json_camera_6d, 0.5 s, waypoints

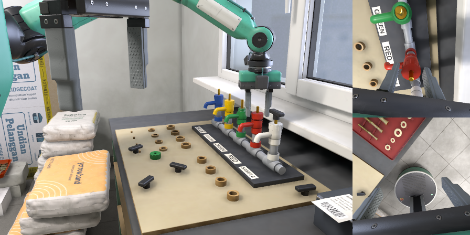R -73 -34 330, 1 96 28, -41 26 -87, 110. L 239 -15 886, 3 96 28, 100 -1 -7, 43. Base. Camera 403, -2 -96 -28
{"right": {"position": [-0.073, -0.034, 0.330], "rotation": [0.910, 0.103, -0.401, -0.414, 0.262, -0.872], "gripper": 0.110}, "left": {"position": [0.239, -0.015, 0.886], "rotation": [0.062, -0.285, 0.957, 0.998, -0.007, -0.067], "gripper": 0.043}, "base": [0.000, 0.000, 0.000]}

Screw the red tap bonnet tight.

{"right": {"position": [-0.073, -0.034, 0.331], "rotation": [0.910, 0.103, -0.401, -0.414, 0.262, -0.872], "gripper": 0.110}, "left": {"position": [0.240, -0.016, 0.886], "rotation": [-0.545, -0.225, 0.808, 0.838, -0.174, 0.517], "gripper": 0.029}, "base": [0.000, 0.000, 0.000]}
